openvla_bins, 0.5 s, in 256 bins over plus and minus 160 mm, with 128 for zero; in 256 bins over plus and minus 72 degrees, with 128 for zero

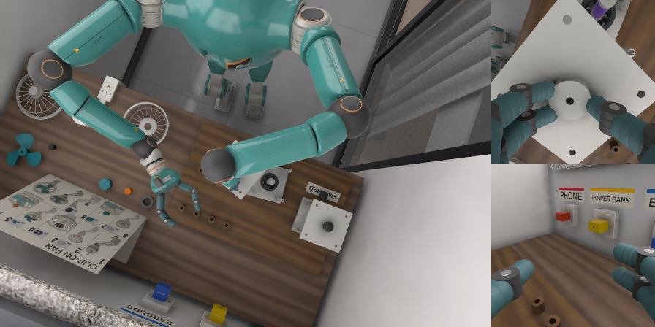R -183 152 902, 50 86 1, -86 50 -5, 69, tips 0 -44 145, 12 43 147, -12 43 146. L -25 19 849, 13 6 99, 1 100 -6, 24, tips 0 20 145, 12 -23 147, -12 -20 146. Base. Camera 1086, 0 -7 -100

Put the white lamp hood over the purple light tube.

128 128 128 128 128 128 141 128 128 128 128 128 128 128 128 128 166 159 123 127 128 94 20 128 128 128 128 128 128 128 128 128 128 128 128
